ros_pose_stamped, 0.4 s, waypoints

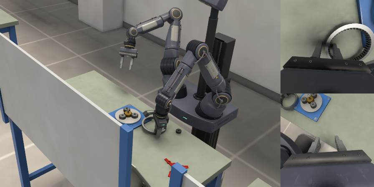R 299 -364 176, 47 33 -82, 57 -82 0, 48. L 447 90 15, 1 -10 -100, -50 -86 8, 34. Base. Camera 1565 1102 1208, -59 -61 -53, -74 67 5
right_pose: {position: {x: 0.2988, y: -0.3642, z: 0.1763}, orientation: {x: -0.909, y: -0.287, z: -0.289, w: 0.089}}
right_gripper: {position: 0.0482}
left_pose: {position: {x: 0.4468, y: 0.0903, z: 0.0146}, orientation: {x: 0.965, y: -0.257, z: 0.015, w: 0.045}}
left_gripper: {position: 0.0336}
base: {forward: 0.0000, left: 0.0000, turn_left: 0.000}

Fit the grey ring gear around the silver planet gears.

right_pose: {position: {x: 0.2990, y: -0.3642, z: 0.1761}, orientation: {x: -0.909, y: -0.287, z: -0.289, w: 0.089}}
left_pose: {position: {x: 0.4466, y: 0.0895, z: 0.0131}, orientation: {x: 0.965, y: -0.257, z: 0.015, w: 0.048}}
left_gripper: {position: 0.0000}
